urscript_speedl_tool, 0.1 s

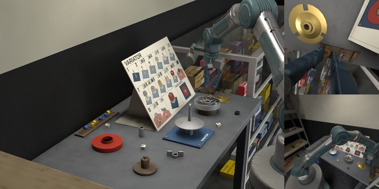R 300 678 1785, -3 98 18, -89 -11 45, 22. Base. Camera 719, 0 38 93, 100 1 0

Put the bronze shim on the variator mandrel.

speedl(in_tool([0.000, 0.000, 0.000, 0.00, 0.00, 0.00]), a=5)
rq_move(162)
set_base([0.000, 0.000, 0.00])
